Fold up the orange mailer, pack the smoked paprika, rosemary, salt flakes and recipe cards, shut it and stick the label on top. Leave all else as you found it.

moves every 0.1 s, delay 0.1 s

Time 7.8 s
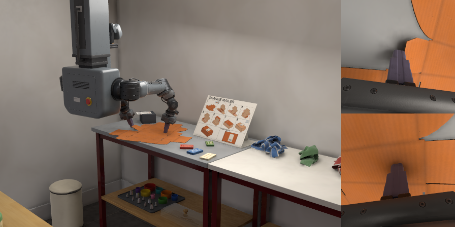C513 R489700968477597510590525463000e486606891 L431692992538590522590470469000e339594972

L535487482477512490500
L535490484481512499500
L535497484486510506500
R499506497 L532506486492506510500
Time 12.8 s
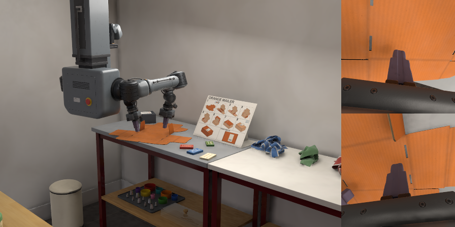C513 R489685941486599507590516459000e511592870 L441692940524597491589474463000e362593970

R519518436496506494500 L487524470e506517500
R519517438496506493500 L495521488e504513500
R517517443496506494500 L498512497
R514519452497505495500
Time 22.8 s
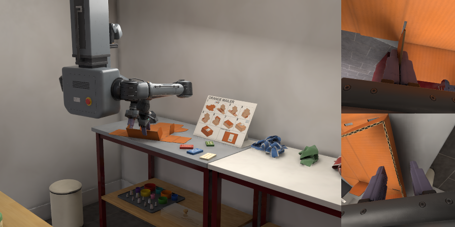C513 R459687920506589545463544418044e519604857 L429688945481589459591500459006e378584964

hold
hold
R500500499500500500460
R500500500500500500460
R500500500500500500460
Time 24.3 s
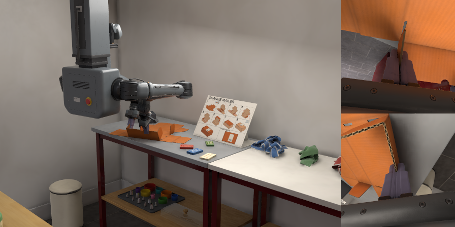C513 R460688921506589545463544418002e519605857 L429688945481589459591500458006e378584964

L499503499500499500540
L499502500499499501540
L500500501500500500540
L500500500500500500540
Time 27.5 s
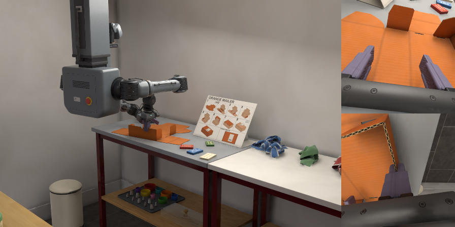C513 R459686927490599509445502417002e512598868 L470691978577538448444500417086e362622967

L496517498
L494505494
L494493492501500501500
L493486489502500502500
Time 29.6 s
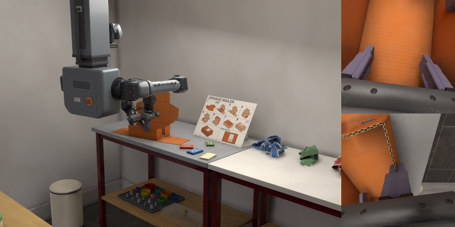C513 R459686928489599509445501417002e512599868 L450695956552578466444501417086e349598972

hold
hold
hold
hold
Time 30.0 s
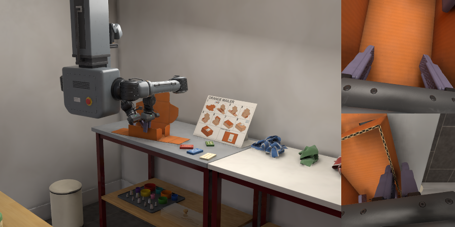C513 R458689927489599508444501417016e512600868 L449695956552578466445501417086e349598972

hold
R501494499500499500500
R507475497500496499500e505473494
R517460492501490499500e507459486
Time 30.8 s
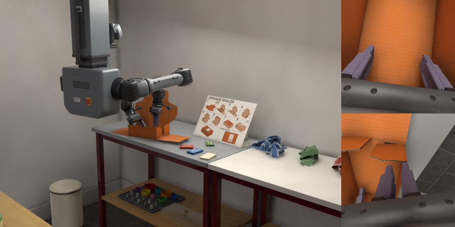C513 R481675919491599506491506401016e521585852 L449695956552578466445501417086e349598972

R562506477501457496500e511491468
R560516480501456495500
R557528483500455495500
R554538484499455495500
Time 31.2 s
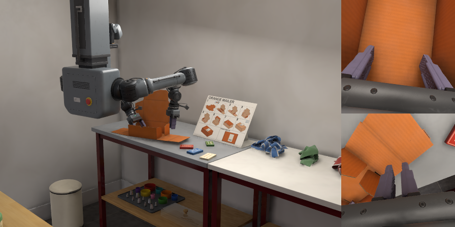C513 R508681911494600502554506416016e525584842 L449695956552578466445501417086e349598972

R551541486499454494500
R545539488500458495500
R529534492500475497500
R512528496
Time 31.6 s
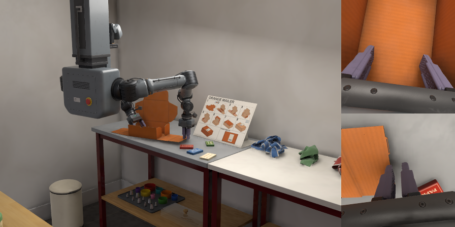C513 R527697906499600500590501457016e525590843 L449695956552578466445501417086e349598972

R502516499
hold
R499502499
hold
R498502499
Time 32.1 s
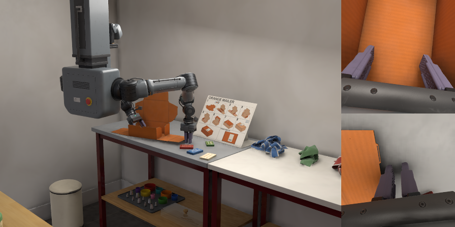C513 R528701906500600500591500458016e525592843 L449695956552578466445501417086e349598972

R494503500
R491503502
R489503503
R489502503503500500500
R492501502514500496500e510508466
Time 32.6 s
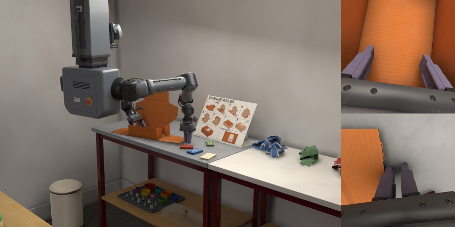C513 R526701907500600500591500458015e525592843 L449695956552578466445501417086e349598972

R493497502524501493500e514513441
R493493502529506495500
R492488503529512500500
R490482503523516510500
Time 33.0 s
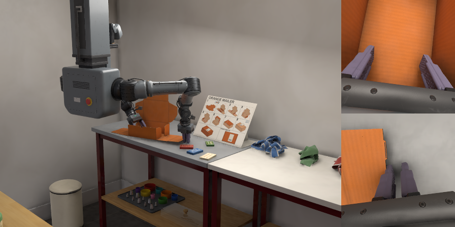C513 R525698907509594534588508453016e530597817 L449695956552578466444501417086e349598972

R487477504518516519500
R484474508517509525500
R480471512518501526500
R476468515516497520500
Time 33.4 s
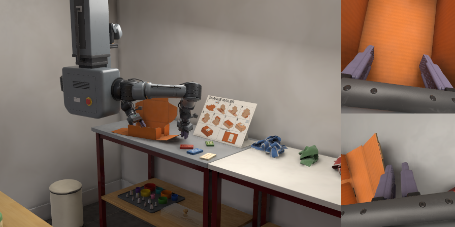C513 R521690910496584555573540444016e528599803 L449695956552578466444501417086e349598972

R472468518512497513500
R467471522507497507500
R464474524502498501500e504491519 L497511496e497509500
R463473525497498495500e505483532 L497511497
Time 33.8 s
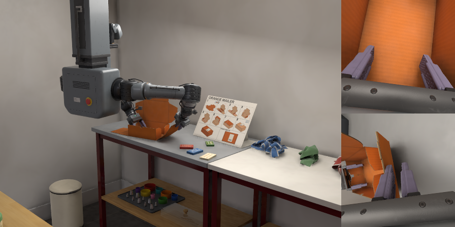C513 R508674919476569568563564457016e528599802 L450695956552578466445501417086e349598972

R465473526493499491500 L497511496
R461483532490500487500
R459494533490500485500 L499511496
R473498521494500490500
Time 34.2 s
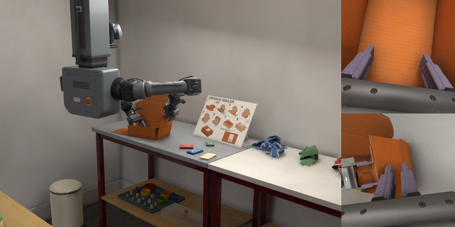C513 R491665932487579560573549452016e528589828 L449695956552578466445501417086e349598972

hold
R500500499
hold
hold
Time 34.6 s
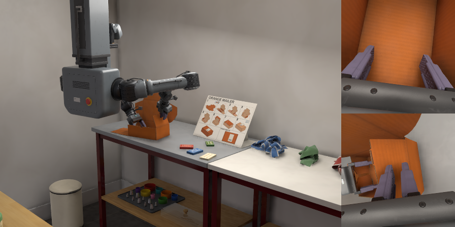C513 R486665935492582557575542450016e527588832 L449695956552578466445501417086e349598972

R492505507497499496540e495493520
R486510513494499493540e489489539
R488512511494500492540
R495514504494500492540
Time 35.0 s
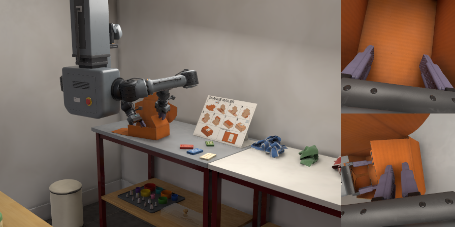C513 R483667938497585552578534448030e524585844 L449695956552578466445501417086e349598972

R499516500494500491540
R500516498494500490528
R502517497493500490500
R503518496492500489500
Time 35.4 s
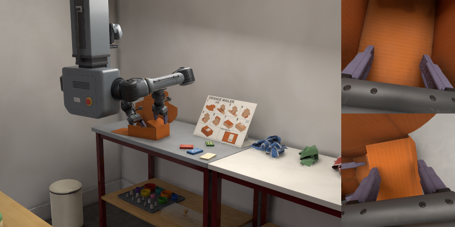C513 R483673939509589545582519446080e519584855 L450695955553578466445501417086e350598972

R503523496491500487500
R502527496491500488500
R505528494
R509530491499500500500e504515498
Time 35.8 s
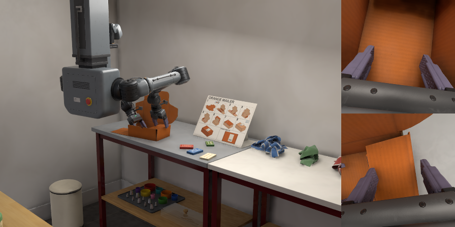C513 R484683938524591534584499445080e513587866 L450695955552578466445501416086e350598972

R506535487496500505500e506517495
R499535487492500506500
R496521492494500504500
R498508496497500502500
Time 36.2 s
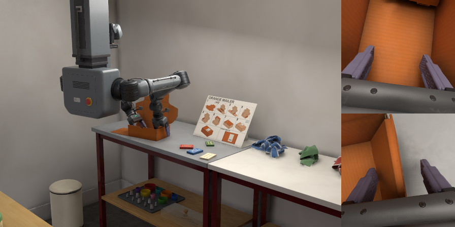C513 R486696934518594528584500445080e514593866 L450695955553578466445501417086e350598972

hold
hold
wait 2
R499500499500500500460
R499500499500500500460
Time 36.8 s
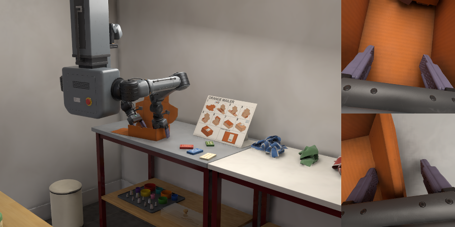C513 R485697933517595527583501445080e514593866 L450695955553578466445501417086e350598972

R500501498500500500460
R500501498500500500460
R501500498500500499460
R500500499500500500460
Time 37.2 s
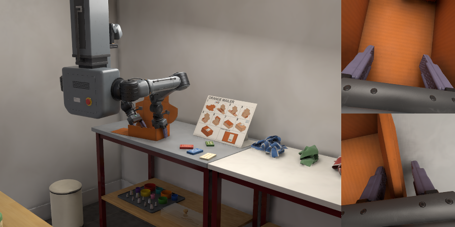C513 R485697933517595527584501445040e514593866 L450695955552578466445501417086e349598972

R501501498500500500460
hold
hold
R498501500
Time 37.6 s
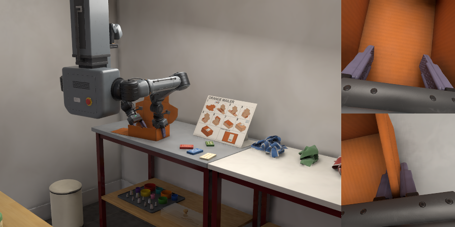C513 R486697933517595527583500445013e514593865 L450695955553578466445501416086e350598972

hold
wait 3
R498505500 L490497501497501498460
R498508500 L484482506497501498460
L478465513498500498460
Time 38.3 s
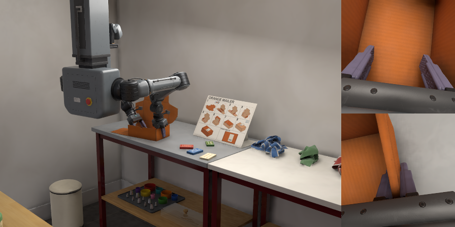C513 R486697933517595527584500445013e514593866 L447693956552578465445500417086e345596972

L475455517499498500460
L469464522499488510460
L465479526498476520462
L462489528498468526500e495474495
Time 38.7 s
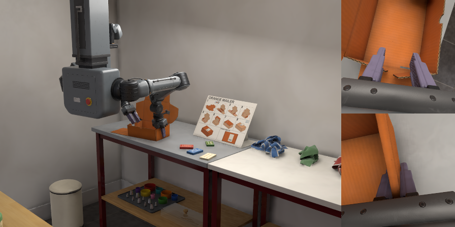C513 R486697933517595527584500445013e514593866 L436677964549582471456494410045e333585971

L460496529499464529500
L459502529499463529500
L458510529499463526500e512496500
L457523531501463520500e504512503
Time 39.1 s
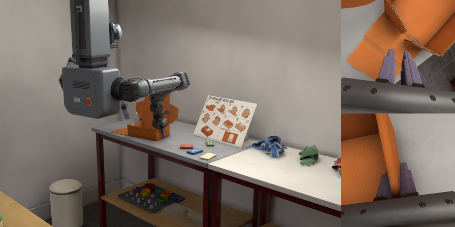C513 R486697933517595527584500445013e514593866 L421676975527595486506484401017e335579970

L456536531503463516500
L457541529504463514500
L462540525504467512500
L475534516502480507500
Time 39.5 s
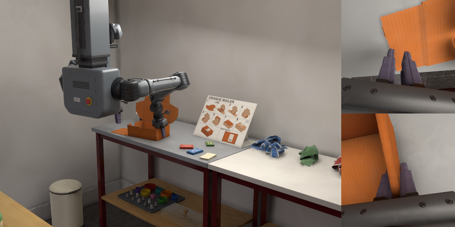C513 R486697933517595527584500445013e514593866 L402689988506600497560494420017e335586971

L488527508501493503500
L496516503
hold
hold
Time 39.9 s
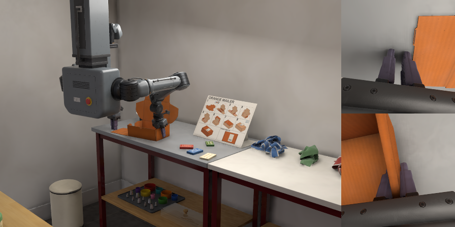C513 R486697933517595527584500445013e514593866 L395701993500600500574500432016e336592972

L512487487502498495500
L526474474503495489500
L536475462505492484500e482494497
L544485454506491481500e489501498
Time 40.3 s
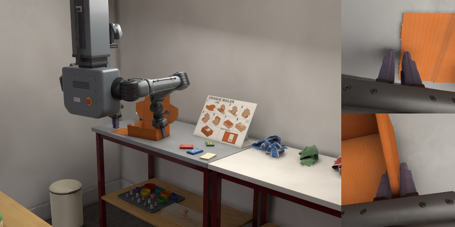C513 R486697933517595527584500445013e514593866 L401695987508600502576496435017e332590971

L548489450506490480500e497506500
L546489453505491481500e507509502
L536492465503495488500e517506503
L525498479501498495500e523504503
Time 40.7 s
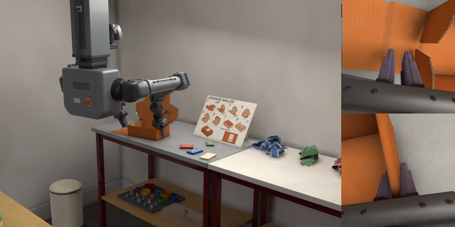C513 R486697933517595527584500445013e514593865 L421689967534593515581479445017e332592971

L516501489e520502502
L510500494
L504501496
L496501502499501501500
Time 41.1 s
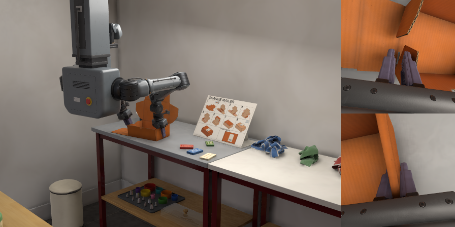C513 R486697933517595527584500445013e514593866 L430688961538591516581476447016e340593972

L476504519498503505500
L455507537497504510500
L447510546496507515500e475493496
L449511548495509519500e494489498
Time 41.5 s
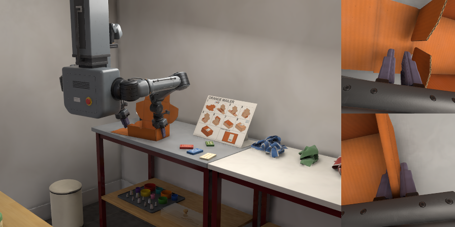C513 R486697933517595527584500445013e514593866 L420690969531594513581480444017e332592971

L450512548494510521500e509493501
L454513545494510520500e519495502
L469519529496506513500
L487520512
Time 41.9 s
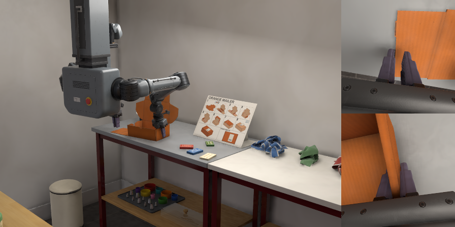C513 R486697933517595527584500445013e514593866 L399695989505600501575497434017e333589971

L495514503
L499505501
hold
hold
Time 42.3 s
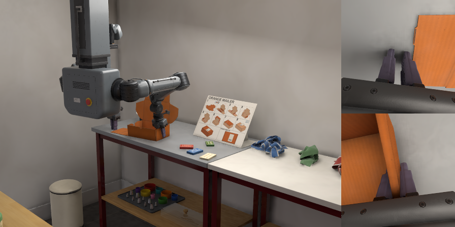C513 R486697933517595527584500445013e514593865 L395701993500600500574500433017e336592972

L503502497
L506502495
L507502494
L506502495501500498500
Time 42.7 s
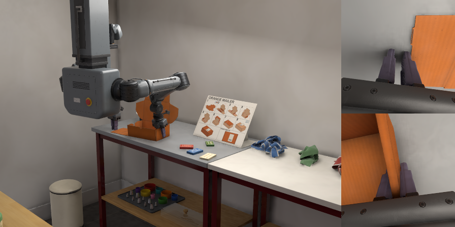C513 R486697933517595527584500445013e514593865 L397701992500600500574500433016e337592972

L505500496508501490500e473505498
L505497496516500481500e444512492
L506493496516494475500
L507489494511489472500
